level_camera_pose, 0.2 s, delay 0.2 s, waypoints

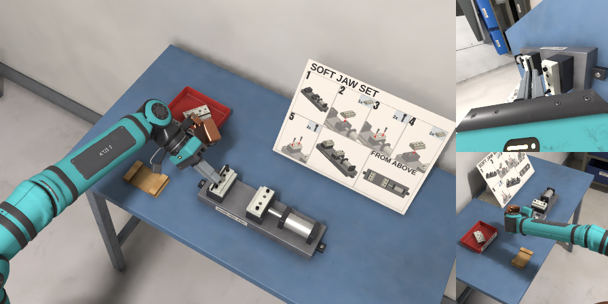R 24 1111 666, 74 50 -46, -42 87 26, 4. Camera 1240, 4 83 56, 100 -5 0
R506778416574550454458587526004

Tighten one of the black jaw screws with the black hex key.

R505778417572550452458587528000
